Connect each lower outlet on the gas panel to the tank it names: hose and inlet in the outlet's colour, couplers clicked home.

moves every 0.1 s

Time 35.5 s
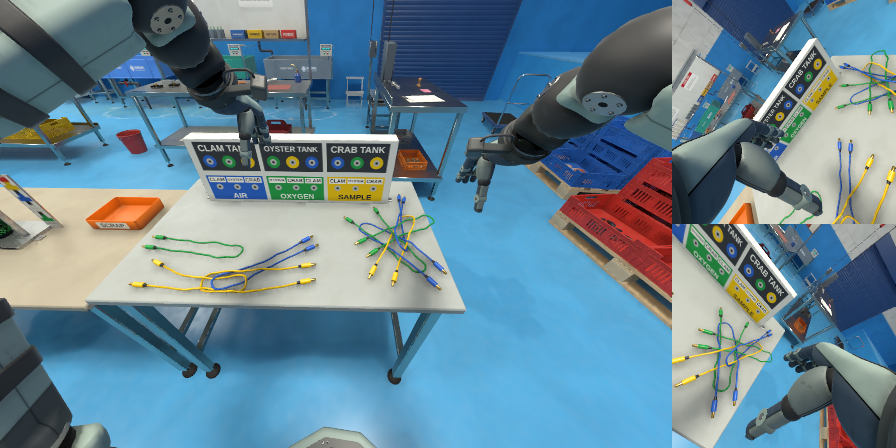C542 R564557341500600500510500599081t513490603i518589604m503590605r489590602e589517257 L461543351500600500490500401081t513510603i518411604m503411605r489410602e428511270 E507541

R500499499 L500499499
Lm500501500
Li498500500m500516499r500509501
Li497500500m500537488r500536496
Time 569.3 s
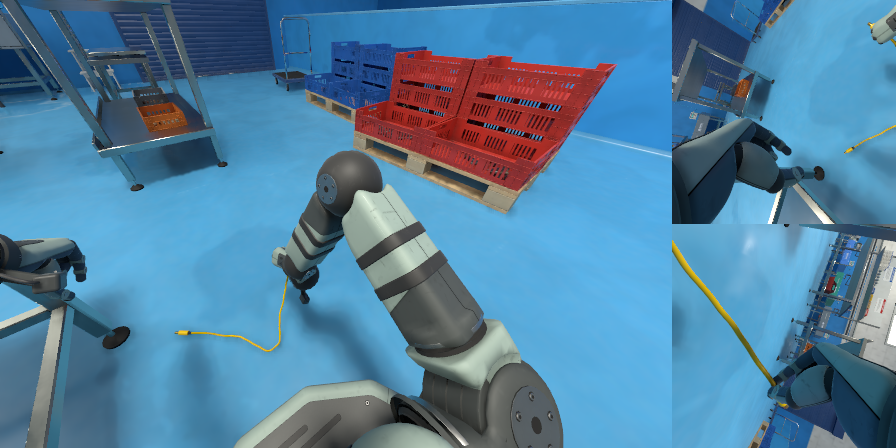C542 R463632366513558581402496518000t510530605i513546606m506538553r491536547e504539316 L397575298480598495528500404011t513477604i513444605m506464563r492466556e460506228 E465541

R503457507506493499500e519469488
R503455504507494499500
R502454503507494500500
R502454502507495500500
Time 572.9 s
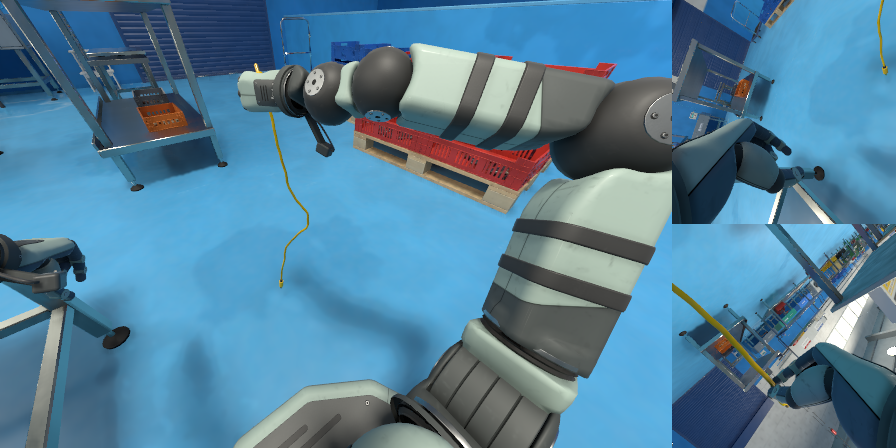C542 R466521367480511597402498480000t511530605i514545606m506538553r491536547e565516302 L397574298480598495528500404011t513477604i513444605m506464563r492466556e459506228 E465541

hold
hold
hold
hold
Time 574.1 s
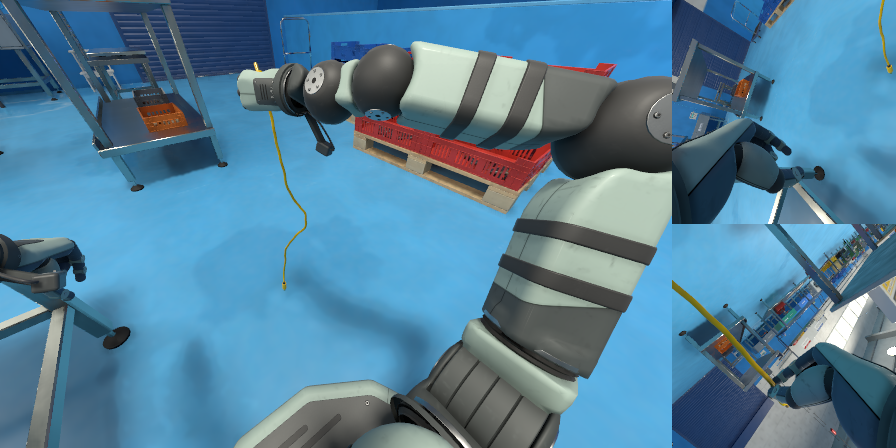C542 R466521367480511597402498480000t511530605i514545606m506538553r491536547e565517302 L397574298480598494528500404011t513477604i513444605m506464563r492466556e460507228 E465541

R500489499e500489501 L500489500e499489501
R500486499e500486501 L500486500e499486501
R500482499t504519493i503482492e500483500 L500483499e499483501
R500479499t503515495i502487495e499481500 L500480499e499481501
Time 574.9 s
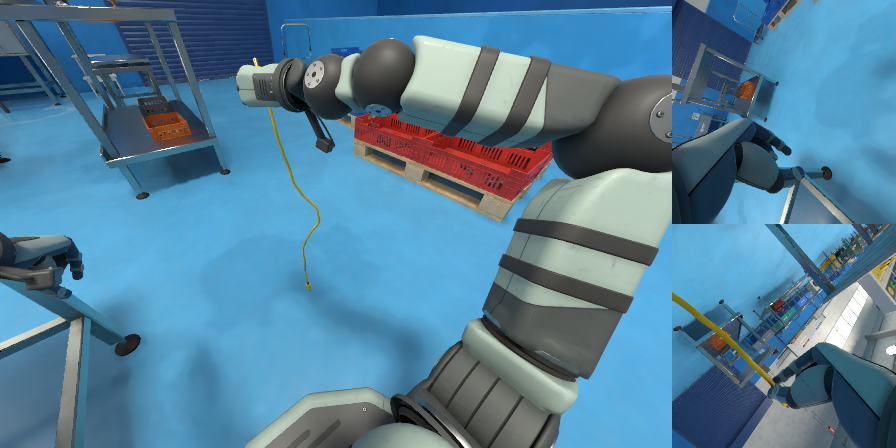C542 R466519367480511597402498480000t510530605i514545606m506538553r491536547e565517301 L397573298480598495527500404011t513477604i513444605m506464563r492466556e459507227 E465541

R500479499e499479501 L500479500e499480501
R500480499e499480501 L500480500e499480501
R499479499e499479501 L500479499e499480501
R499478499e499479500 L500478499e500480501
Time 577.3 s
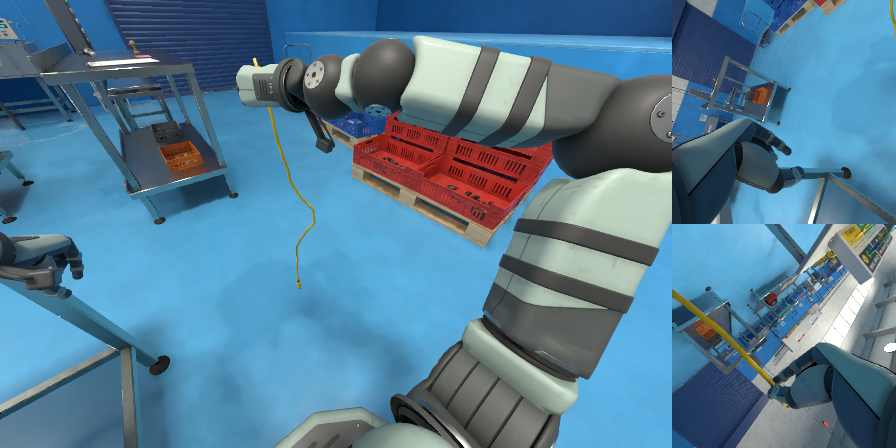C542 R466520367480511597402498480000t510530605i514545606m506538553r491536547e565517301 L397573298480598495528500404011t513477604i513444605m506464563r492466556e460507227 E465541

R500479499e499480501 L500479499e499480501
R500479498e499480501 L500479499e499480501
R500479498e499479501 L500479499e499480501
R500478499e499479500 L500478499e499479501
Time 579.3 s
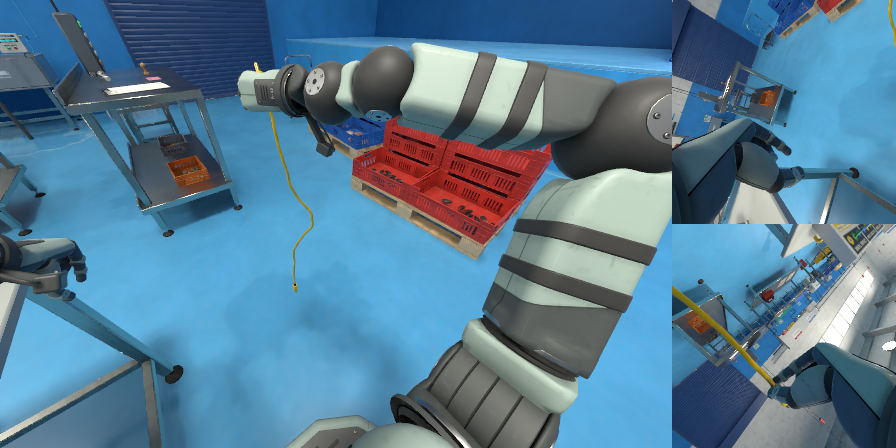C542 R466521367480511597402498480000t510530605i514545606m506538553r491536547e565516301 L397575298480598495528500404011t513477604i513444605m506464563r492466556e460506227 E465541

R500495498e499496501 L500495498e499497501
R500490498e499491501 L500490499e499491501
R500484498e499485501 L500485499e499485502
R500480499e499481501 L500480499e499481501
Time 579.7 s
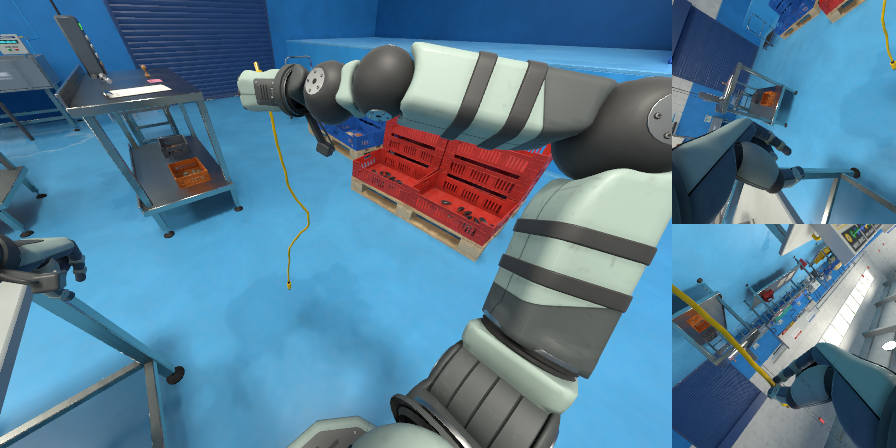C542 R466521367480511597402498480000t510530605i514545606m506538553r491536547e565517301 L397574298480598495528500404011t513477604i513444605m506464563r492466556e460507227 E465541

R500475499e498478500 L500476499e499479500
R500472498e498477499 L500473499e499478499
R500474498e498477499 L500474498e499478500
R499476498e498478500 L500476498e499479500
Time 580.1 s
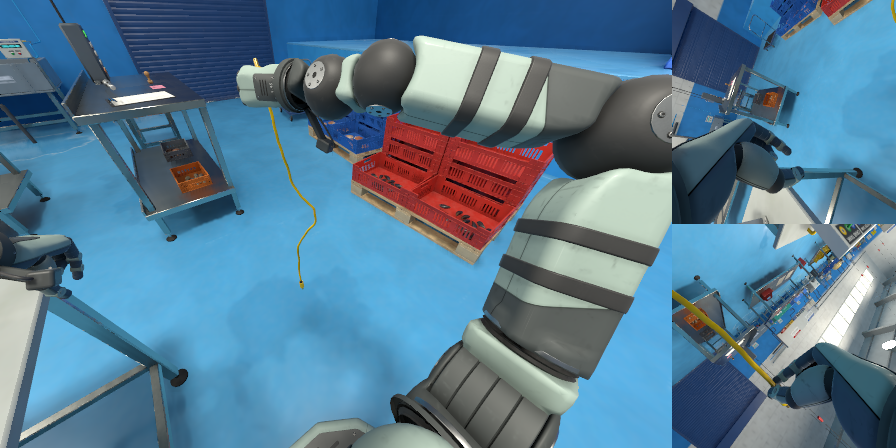C542 R466520367480511597402498480000t510530605i514545606m506538553r491536547e565517301 L397573298480598495528500404011t513477604i513444605m506464563r492466556e460507227 E465541

R499479499e499479501 L500479499e499480501
R500479499e499480501 L500479499e499480501
R500480498e500480501 L500480499e499480502
R500478498e499479501 L500479499e499479501
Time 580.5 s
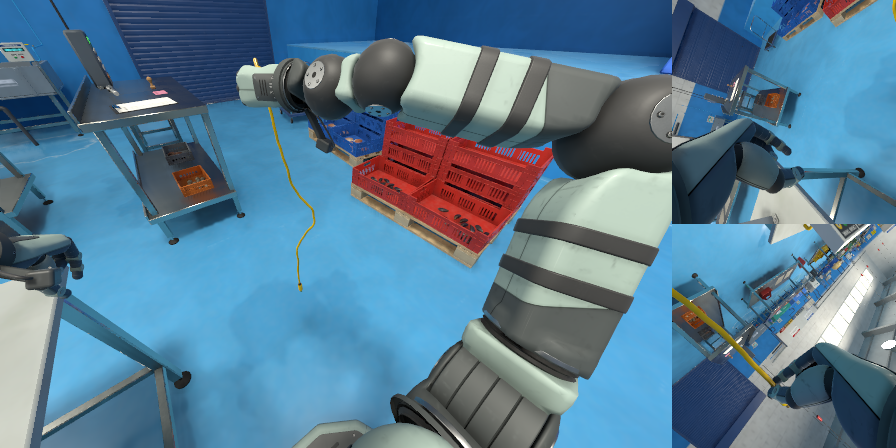C542 R466520367480511597402498480000t510530605i514545606m506538553r491536547e565517301 L397573298480598494528500404011t513477604i513444605m506464563r492466556e460507227 E465541

R500478498e499479501 L500478498e499479501
R500478498e499479500 L500478498e499479501
R500478498e499479500 L500478499e499479501
R500478498e499479501 L500479499e498480501
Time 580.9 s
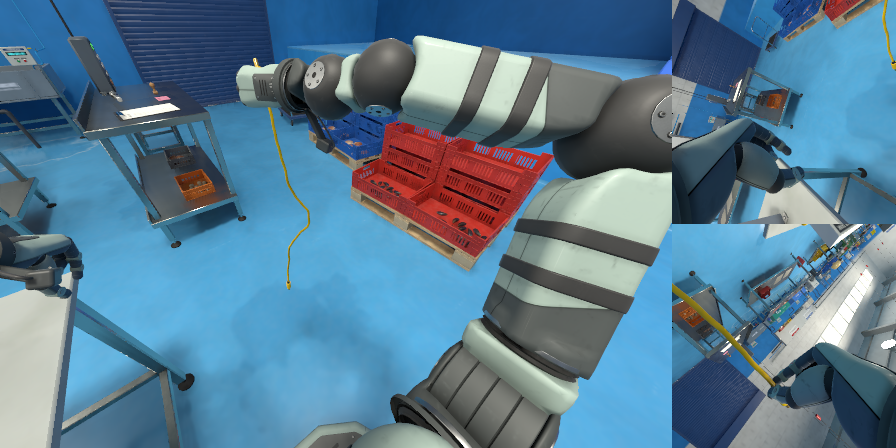C542 R466520367480511597402498480000t510530605i514545606m506538553r491536547e565517301 L397573298480598495527500404011t513477604i513444605m506464563r492466556e460507227 E465541

R500478499e499479501 L500479499e498480501
R500478499e499479501 L500479498e499480501
R500479498e499479501 L500479498e499480502
R500479498e499479501 L499480498e499480502
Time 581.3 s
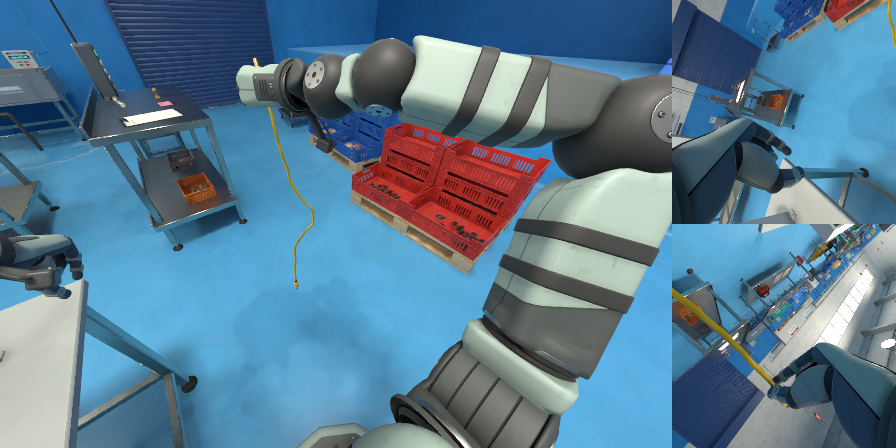C542 R466520367480511597402498480000t510530605i514545606m506538553r491536547e565517301 L397573298480598495528500404011t513477604i513444605m506464563r492466556e460507226 E465541

R500481498e499480502 L500481499e498480502
R500485499e500481503 L500485499e498481503
R500490499e500487502 L500491499e498487503
hold
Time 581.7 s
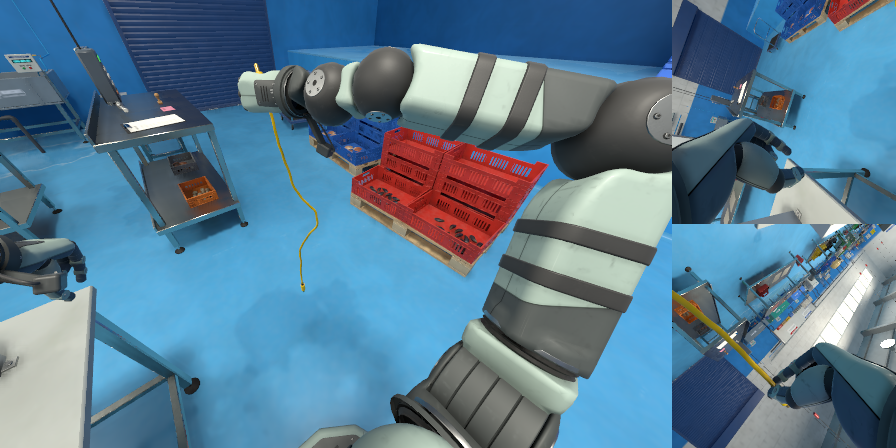C542 R466522367480511597402498480000t510530605i514545606m506538553r491536547e565517301 L397575298480598495528500404011t513477604i513444605m506464563r492466556e460506227 E465541

hold
hold
hold
L500498498
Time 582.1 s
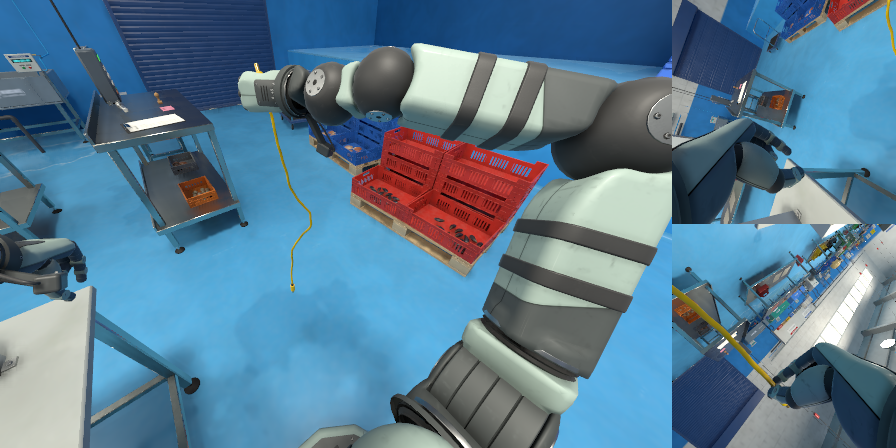C542 R466521367480511597402498480000t510530605i514545606m506538553r491536547e565516301 L397575298480598494528500404011t513477604i513444605m506464563r492466556e460506227 E465541

hold
E503500
E520499
E549499
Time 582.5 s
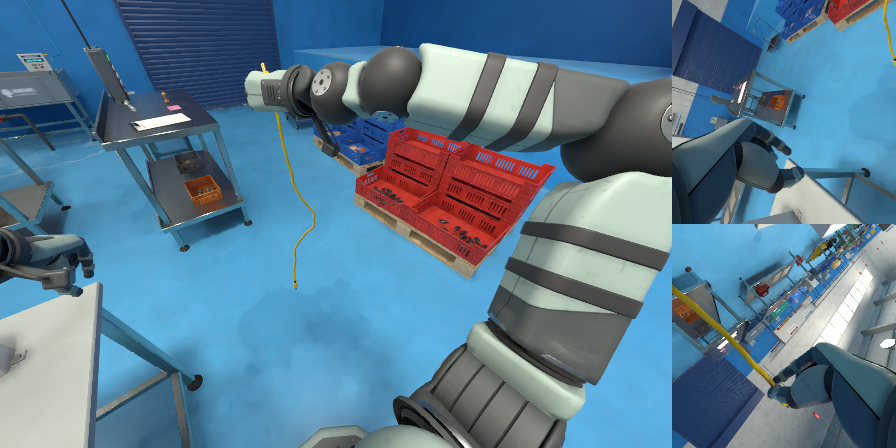C541 R472521368484511598401498484000t510530605i514545606m506538553r491536547e568516298 L400575302480598495524500403011t513477604i513444605m506464563r492466556e460506229 E467541

E583498
E613497
R499499498 E632497
E637496
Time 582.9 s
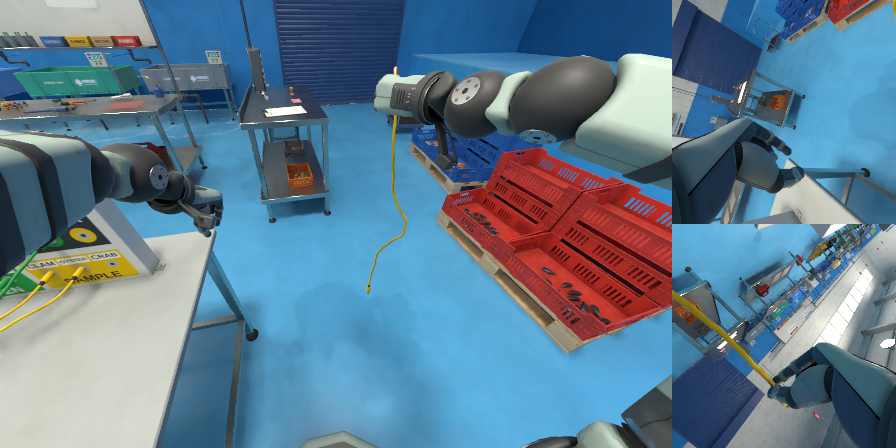C541 R538522366530511595405498530000t510530605i514545606m506538553r491536547e593517260 L444575339480598505477500403011t513477604i513444605m506464563r492466556e464506247 E494541

E628497
E603497
E567498
hold
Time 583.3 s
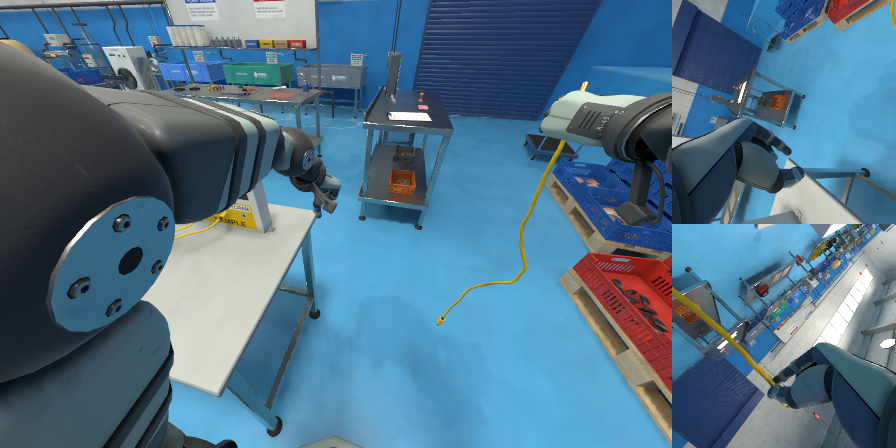C540 R591522339566511574425498567000t510530605i514545606m506538553r491536547e598517220 L495575352484598513439500421011t513477604i513444605m506464563r492466556e476507260 E518540

hold
hold
hold
hold
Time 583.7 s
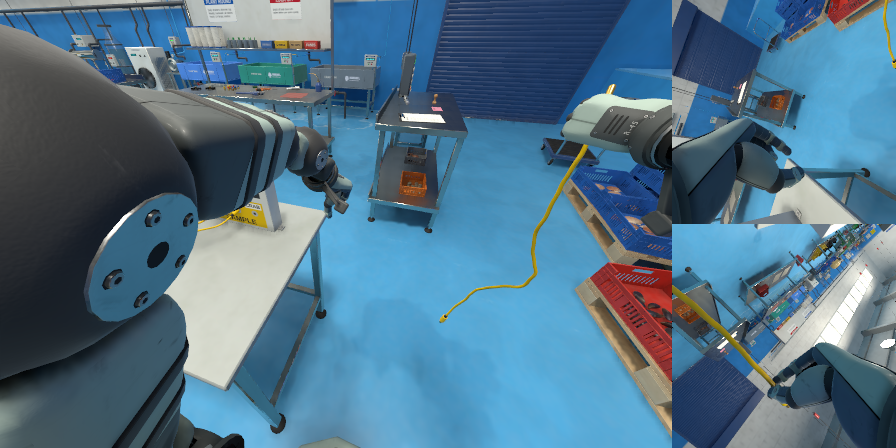C540 R595522336568511572427498569000t510530605i514545606m506538553r491536547e598517217 L498575352484598513437500422011t513477604i513444605m506464563r492466556e476507261 E520540

hold
hold
hold
hold
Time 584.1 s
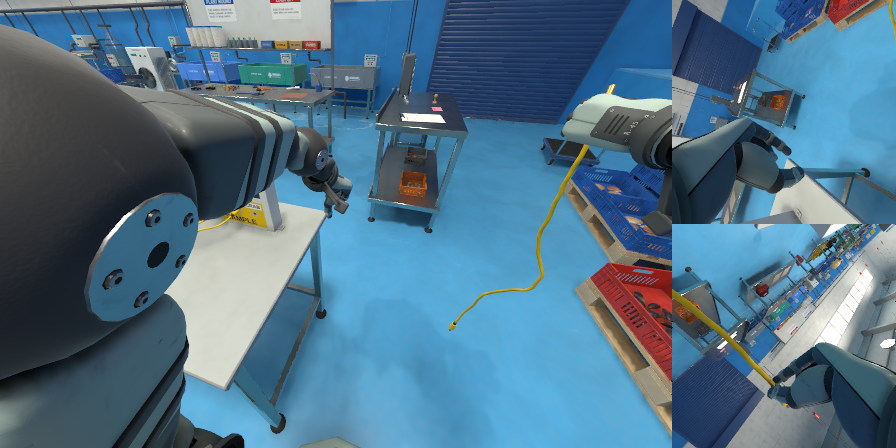C540 R595522336568511572427498569000t510530605i514545606m506538553r491536547e598517217 L499575352484598513437500422011t513477604i513444605m506464563r492466556e476507261 E520540

hold
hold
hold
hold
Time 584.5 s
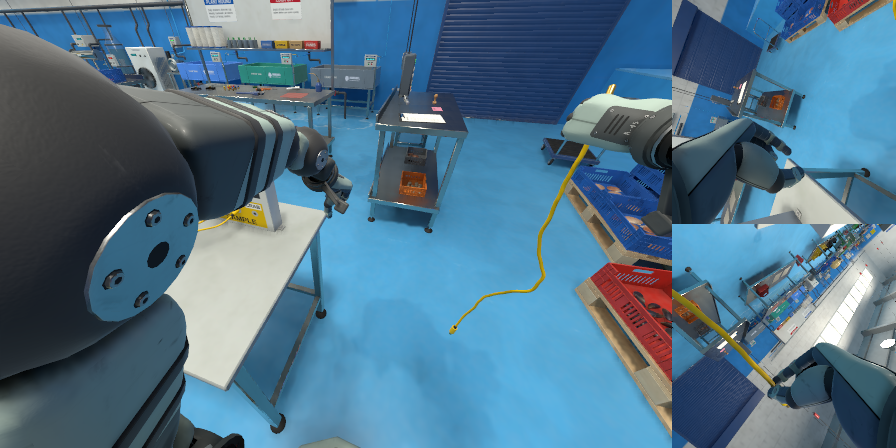C540 R595522336568511572427498569000t510530605i514545606m506538553r491536547e598517217 L499575352484598513437500422011t513477604i513444605m506464563r492466556e476507261 E520540

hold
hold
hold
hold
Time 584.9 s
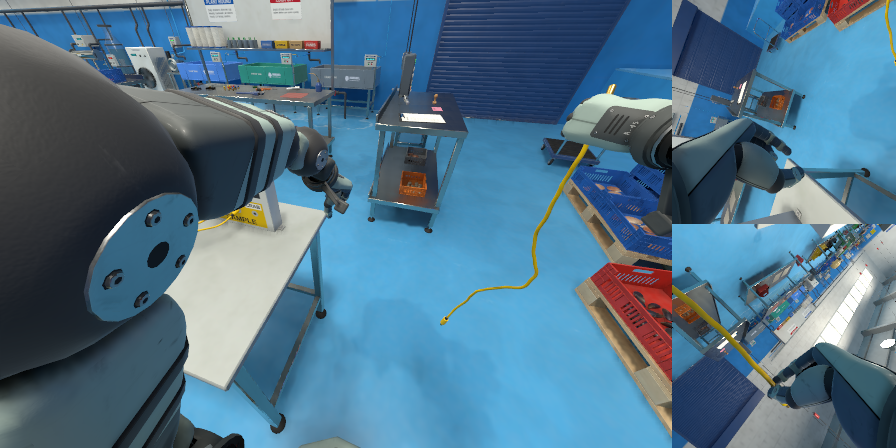C540 R595522336568511572427498569000t510530605i514545606m506538553r491536547e598517217 L499575352484598513437500422011t513477604i513444605m506464563r492466556e476507261 E520540

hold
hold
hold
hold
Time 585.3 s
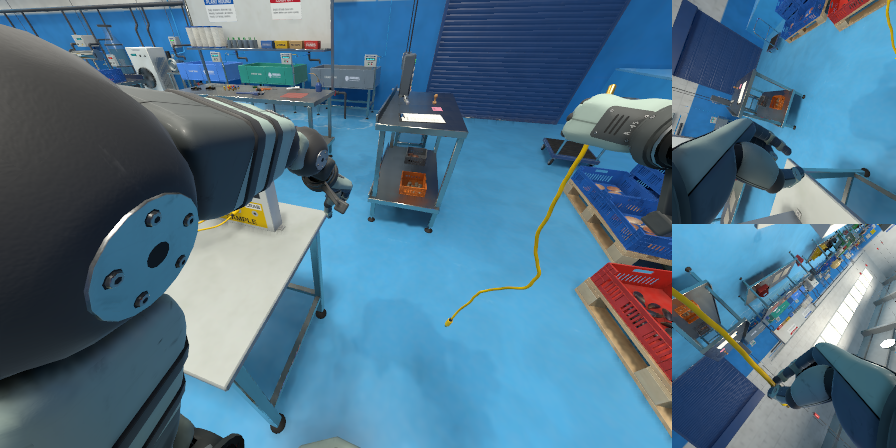C540 R595522336568511572427498569000t510530605i514545606m506538553r491536547e598517217 L499575352484598513437500422011t513477604i513444605m506464563r492466556e476507261 E520540

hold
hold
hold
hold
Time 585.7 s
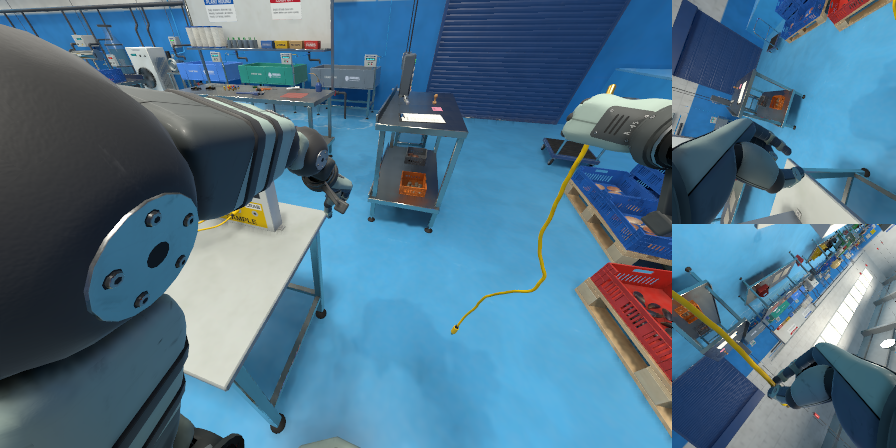C540 R595522336568511572427498569000t510530605i514545606m506538553r491536547e598517217 L499575352484598513437500422011t513477604i513444605m506464563r492466556e476507261 E520540

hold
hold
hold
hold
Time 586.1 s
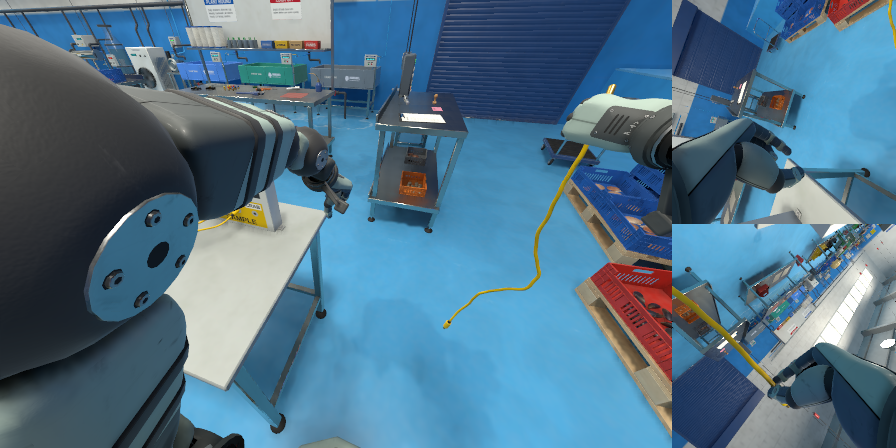C540 R595522336568511572427498569000t510530605i514545606m506538553r491536547e598517217 L499575352484598513437500422011t513477604i513444605m506464563r492466556e476507261 E520540

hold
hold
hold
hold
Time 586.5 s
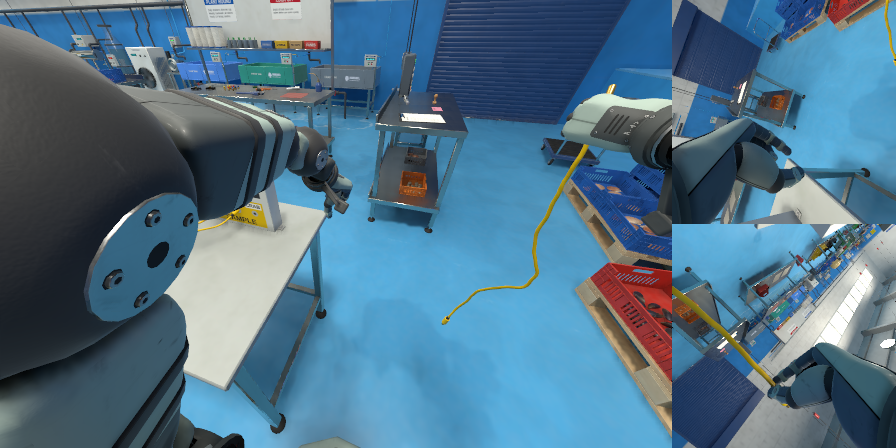C540 R595522336568511572427498569000t510530605i514545606m506538553r491536547e598517217 L499575352484598513437500422011t513477604i513444605m506464563r492466556e476507261 E520540

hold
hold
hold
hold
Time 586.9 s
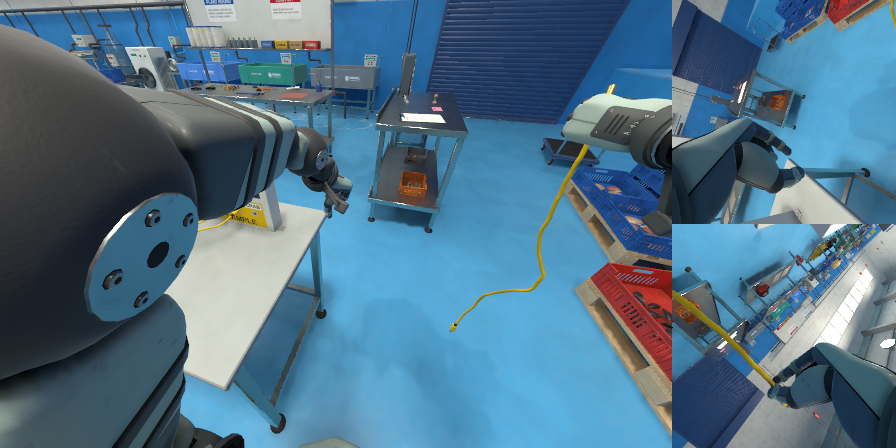C540 R595522336568511572427498569000t510530605i514545606m506538553r491536547e598517217 L499575352484598513437500422011t513477604i513444605m506464563r492466556e476507261 E520540

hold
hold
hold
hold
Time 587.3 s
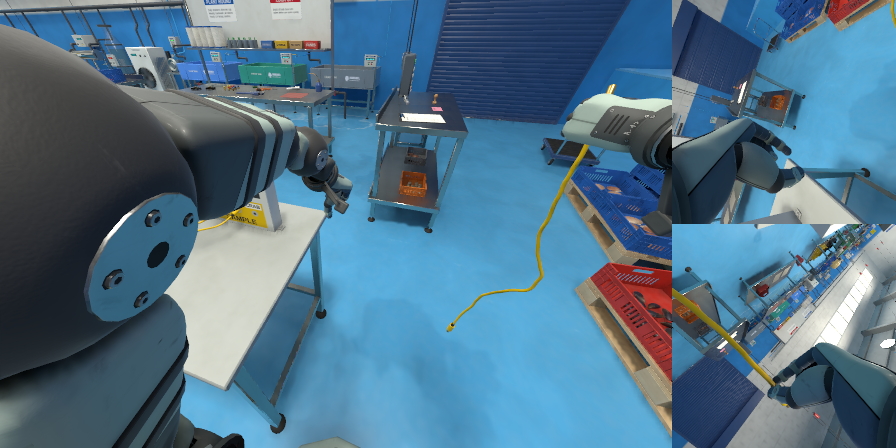C540 R595522336568511572427498569000t510530605i514545606m506538553r491536547e598517217 L499575352484598513437500422011t513477604i513444605m506464563r492466556e476507261 E520540

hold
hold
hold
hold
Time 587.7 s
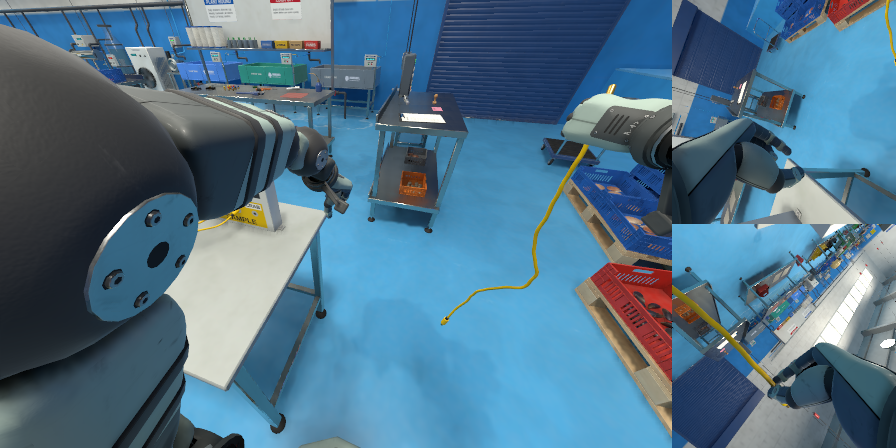C540 R595522336568511572427498569000t510530605i514545606m506538553r491536547e598517217 L499575352484598513437500422011t513477604i513444605m506464563r492466556e476507261 E520540

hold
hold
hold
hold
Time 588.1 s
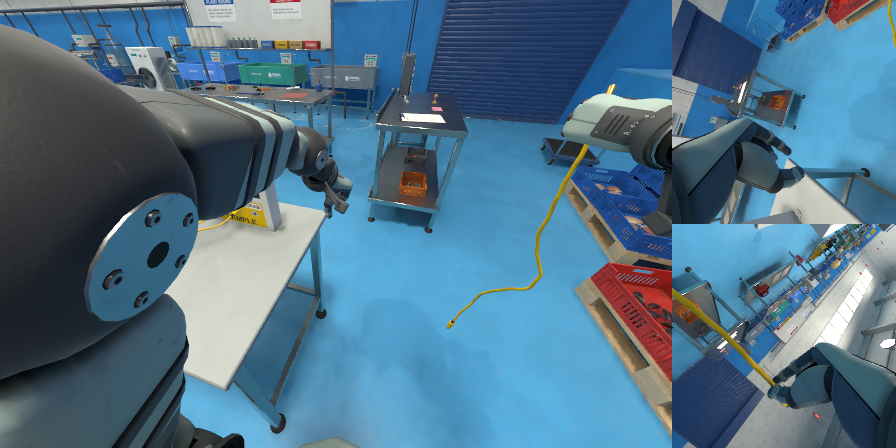C540 R595522336568511572427498569000t510530605i514545606m506538553r491536547e598517217 L498575352484598513437500422011t513477604i513444605m506464563r492466556e476507261 E520540

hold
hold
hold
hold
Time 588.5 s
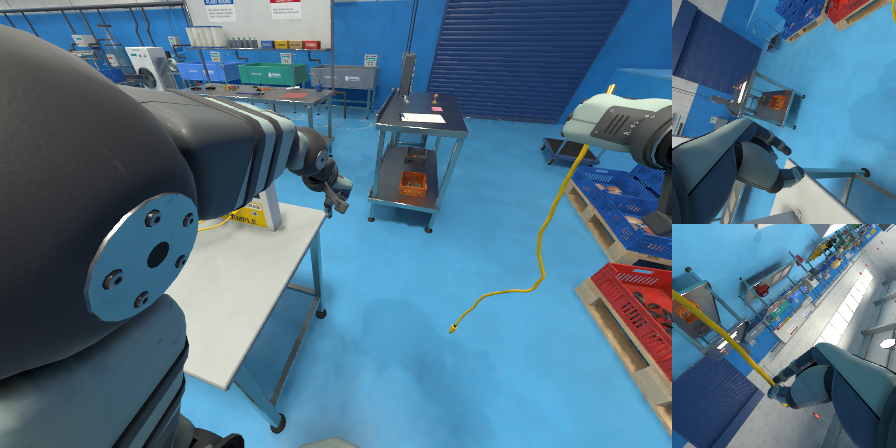C540 R595522336568511572427498569000t510530605i514545606m506538553r491536547e598517217 L499575352484598513437500422011t513477604i513444605m506464563r492466556e476507261 E520540

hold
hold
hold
R497496498 L496499499
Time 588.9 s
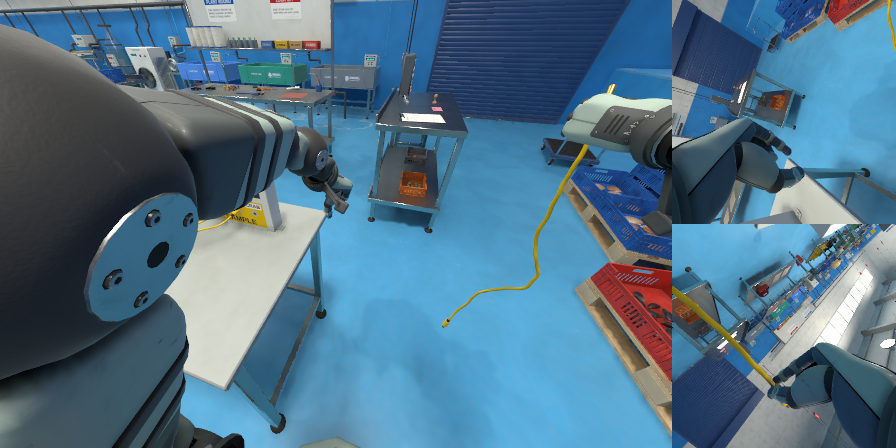C540 R595522336568511572427498569000t510530605i514545606m506538553r491536547e598517217 L498575352484598513437500422011t513477604i513444605m506464563r492466556e476507261 E520540

R494493497e501501501 L492499499500501500500
R490487494501501499500e502501502 L484497498
R486482492e501500502 L477496498500502500500e496498500
R482476490501501499500e498498502 L468495497500503500500e497499501
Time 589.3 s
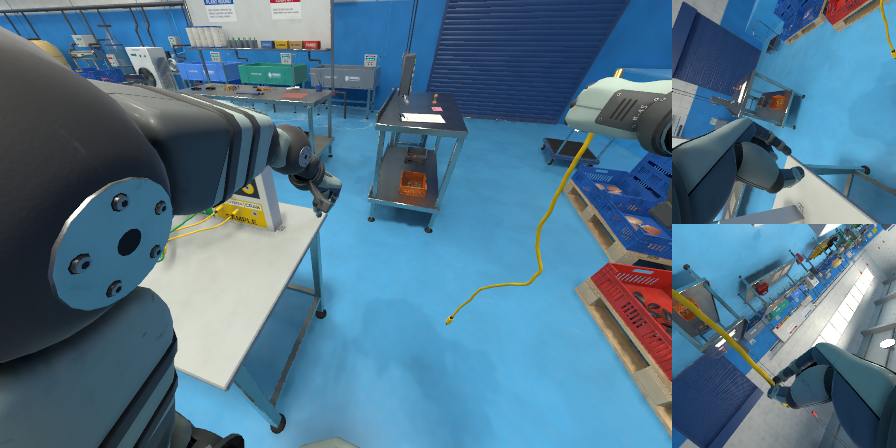C540 R591516333569509572428498569000t510530605i514545606m506538553r491536547e598517217 L491574352484598513435500424011t513477604i513444605m506464563r492466556e474506260 E520540

R480472488501501499500e496497504 L462495497500503500500e495499502
R478470488502501499500e494496505 L459494497500503499500e490498504
R477469487502502499500t504517495i503484494e492495507 L460494497500503500500e487498505
R477469487501502498500t504519493i503482492e491494509 L467496498500503500500e488498505
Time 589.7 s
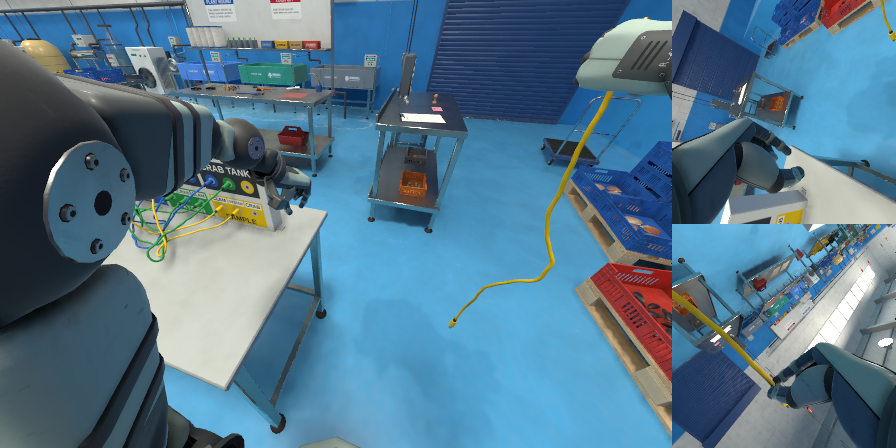C540 R582503328571507570430497571000t510530605i514545606m506538553r491536547e596515218 L475572351485598514432500427011t513477604i513444605m506464563r492466556e471505261 E520540

R477469487501501498500t504522492i504480491e490493509 L475497498500502500500e490498505
R479469488501501499500t504524490i504478489e488493510 L484498498e493499504
R479469487502502499500t505526489i505475488e486492511 L492498498500501500500e496500502
R479470487502502498500t505527488i505474487e485492511 L496498499
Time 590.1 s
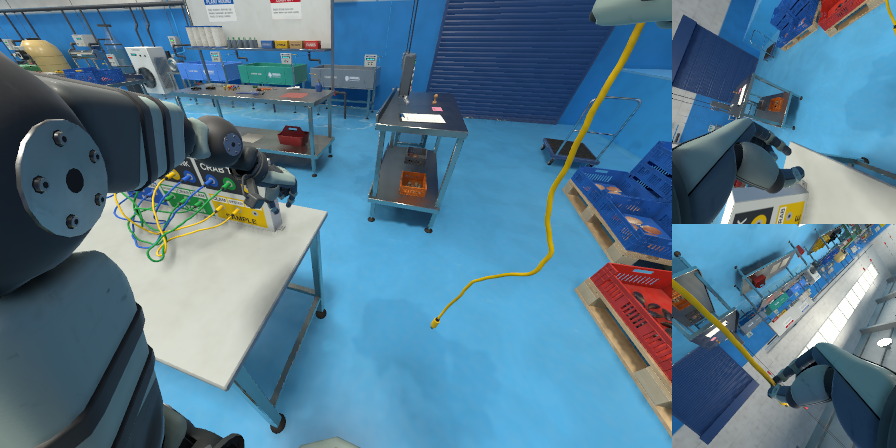C540 R573490323572504569431497572000t510531605i514545606m506538553r491536547e591512222 L469571351485598515430500428011t513477604i513444605m506464563r492466556e468504262 E520540

R480471487e484492511
R483475489501501499500e485494510
R486480491501501499500e487495509
R490485493
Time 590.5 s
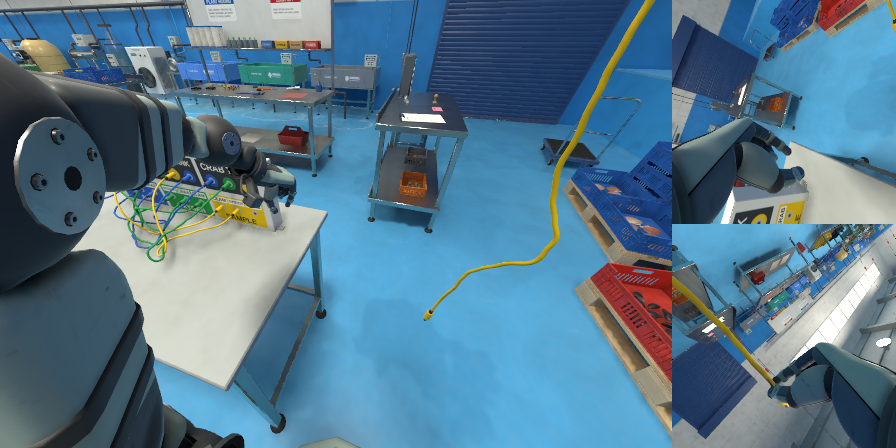C540 R567481319573502568432498573000t510530605i514545606m506538553r491536547e585510226 L469571351485598515430500428011t513477604i513444605m506464563r492466556e467504262 E520540

R494491495
R497495497
hold
hold
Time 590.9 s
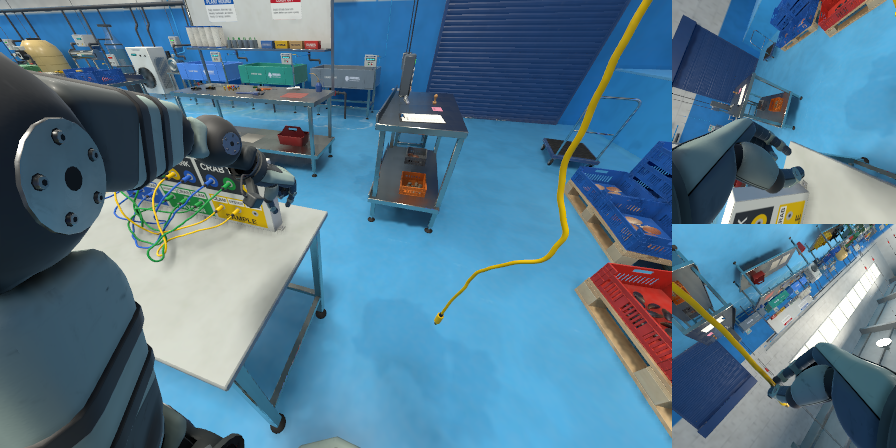C540 R566479318573502568432498573000t510530605i514545606m506538553r491536547e582509226 L469571351485598515430500428011t513477604i513444605m506464563r492466556e467504262 E520540

hold
hold
hold
R500499497 L501499498
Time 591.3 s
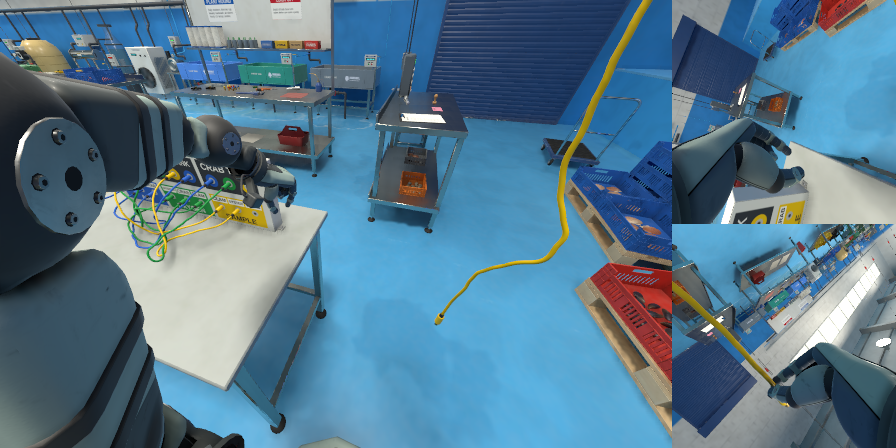C540 R566479318573502568432498573000t510530605i514545606m506538553r491536547e582509226 L469571351485598515430500428011t513477604i513444605m506464563r492466556e467504262 E520540

hold
hold
hold
hold
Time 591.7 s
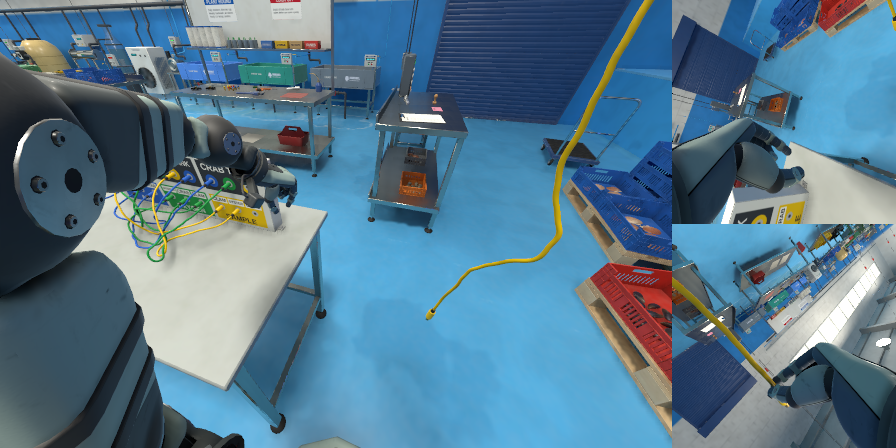C540 R566479318573502568432498573000t510530605i514545606m506538553r491536547e583509226 L469571351485598515430500428011t513477604i513444605m506464563r492466556e468504262 E520540

hold
hold
hold
hold
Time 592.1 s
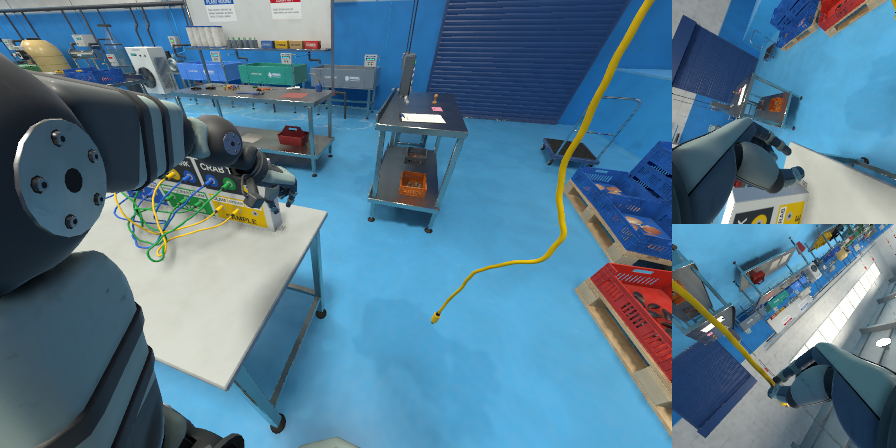C540 R566479318573502568432498573000t510530605i514545606m506538553r491536547e583509226 L469571351485598515430500428011t513477604i513444605m506464563r492466556e468504262 E520540

hold
hold
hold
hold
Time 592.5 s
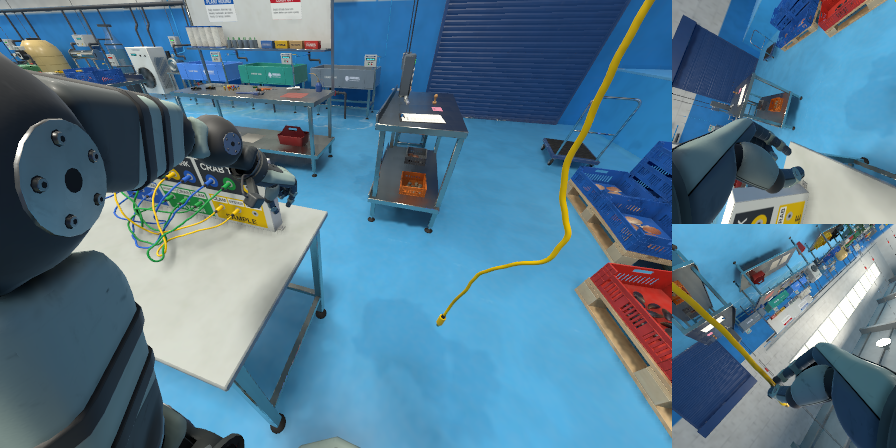C540 R566479318573502568432498573000t510530605i514545606m506538553r491536547e583509226 L469571351485598515430500428011t513477604i513444605m506464563r492466556e468504262 E520540

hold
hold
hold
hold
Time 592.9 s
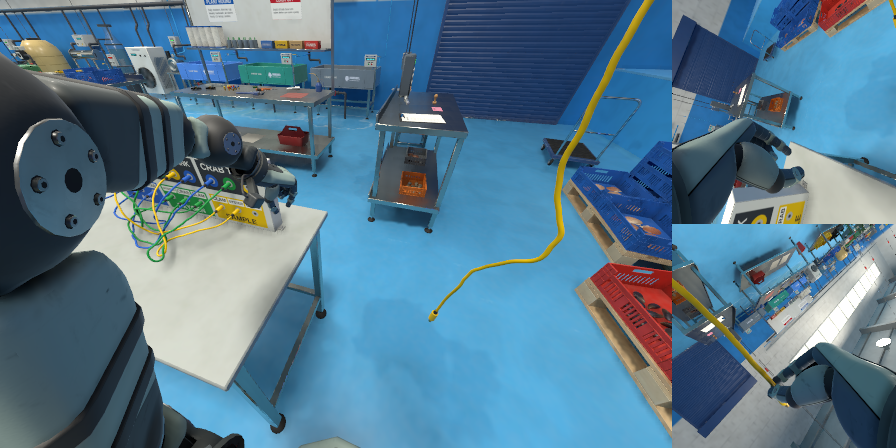C540 R566479318573502568432498573000t510530605i514545606m506538553r491536547e583509226 L469571351485598515430500428011t513477604i513444605m506464563r492466556e468504262 E520540

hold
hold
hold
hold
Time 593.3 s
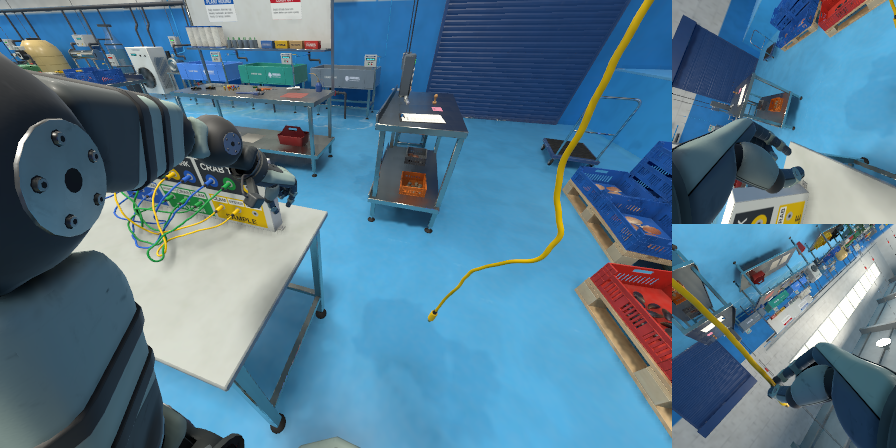C540 R566479318573502568432498573000t510530605i514545606m506538553r491536547e583509226 L469571351485598515430500428011t513477604i513444605m506464563r492466556e468504262 E520540

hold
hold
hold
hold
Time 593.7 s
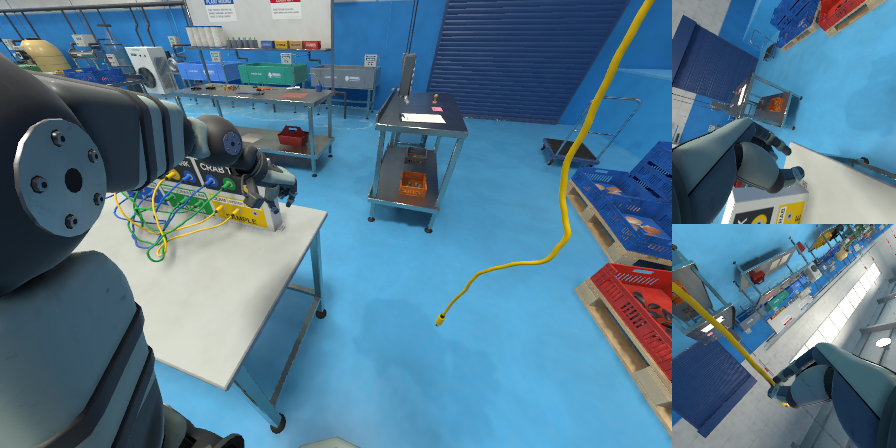C540 R566479318573502568432498573000t510530605i514545606m506538553r491536547e583509226 L469571351485598515430500428011t513477604i513444605m506464563r492466556e468504262 E520540

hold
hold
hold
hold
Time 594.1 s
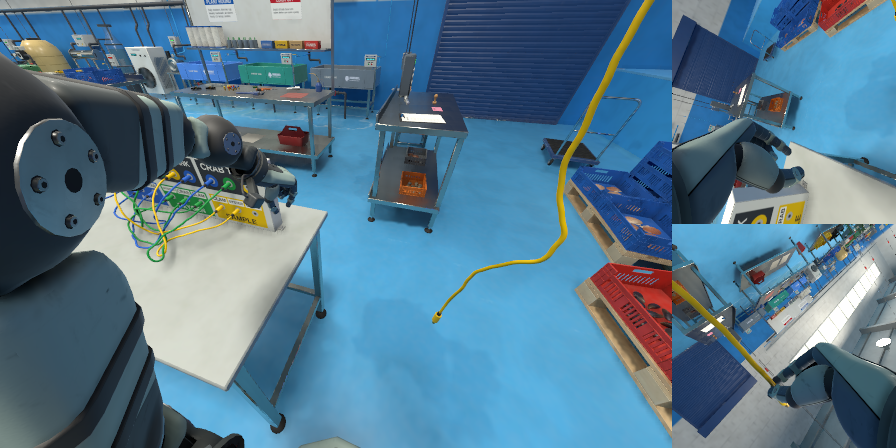C540 R566479318573502568432498573000t510530605i514545606m506538553r491536547e583509226 L469571351485598515430500428011t513477604i513444605m506464563r492466556e468504262 E520540

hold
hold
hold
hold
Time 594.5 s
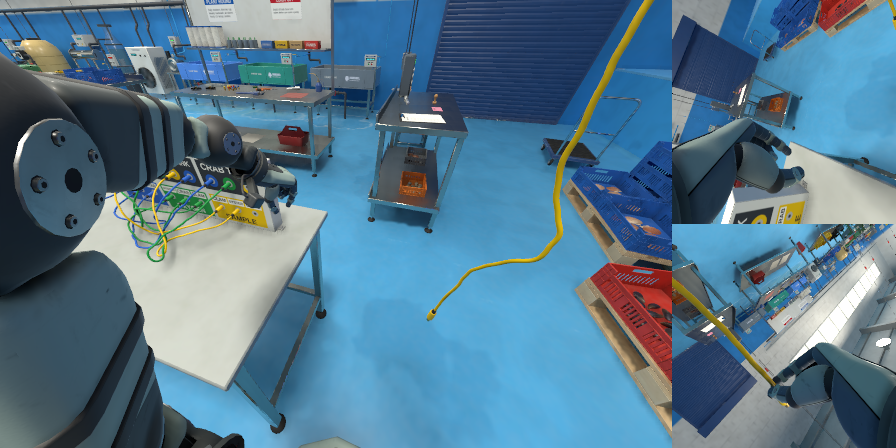C540 R566479318573502568432498573000t510530605i514545606m506538553r491536547e583509226 L469571351485598515430500428011t513477604i513444605m506464563r492466556e468504262 E520540

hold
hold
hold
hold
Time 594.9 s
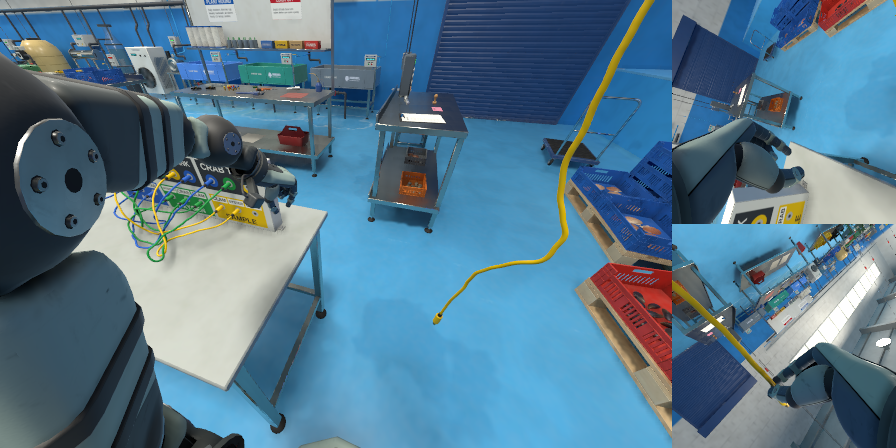C540 R566479318573502568432498573000t510530605i514545606m506538553r491536547e583509226 L469571351485598515430500428011t513477604i513444605m506464563r492466556e468504262 E520540

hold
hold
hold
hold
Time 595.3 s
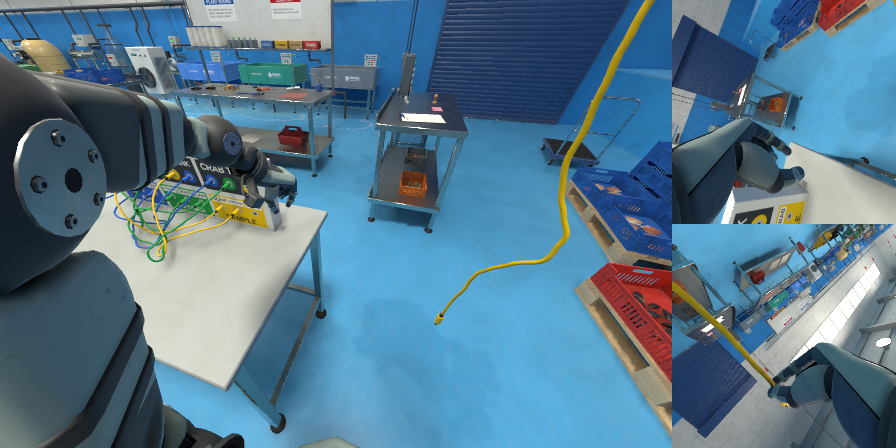C540 R566479318573502568432498573000t510530605i514545606m506538553r491536547e583509226 L469571351485598515430500428011t513477604i513444605m506464563r492466556e468504262 E520540

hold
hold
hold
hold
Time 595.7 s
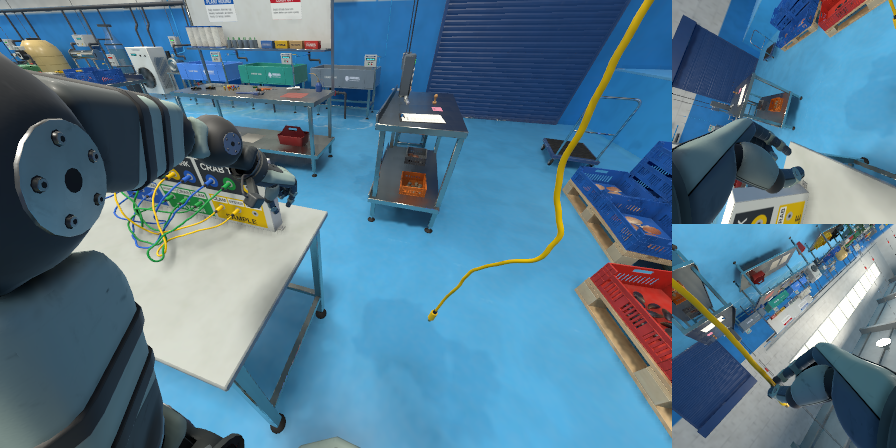C540 R566479318573502568432498573000t510530605i514545606m506538553r491536547e583509226 L469571351485598515430500428011t513477604i513444605m506464563r492466556e468504262 E520540

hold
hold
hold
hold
